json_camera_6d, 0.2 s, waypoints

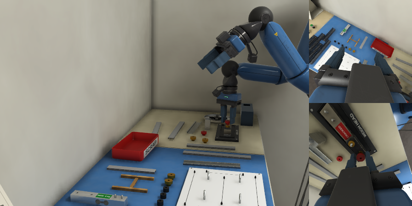R 320 75 1623, 0 98 21, 79 13 -60, 31. L 165 -116 1175, -75 66 4, -13 -21 97, 94. Base. Camera 497, 0 -98 -21
{"right": {"position": [0.320, 0.075, 1.623], "rotation": [0.616, -0.167, 0.769, 0.787, 0.134, -0.602], "gripper": 0.031}, "left": {"position": [0.165, -0.116, 1.175], "rotation": [-0.650, -0.720, -0.243, -0.129, -0.210, 0.969], "gripper": 0.094}, "base": [0.000, 0.000, 0.000]}

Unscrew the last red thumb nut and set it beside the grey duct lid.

{"right": {"position": [0.320, 0.075, 1.623], "rotation": [0.690, -0.154, 0.707, 0.723, 0.149, -0.674], "gripper": 0.000}, "left": {"position": [0.165, -0.116, 1.175], "rotation": [-0.650, -0.720, -0.243, -0.129, -0.210, 0.969], "gripper": 0.094}, "base": [0.000, 0.000, 0.000]}
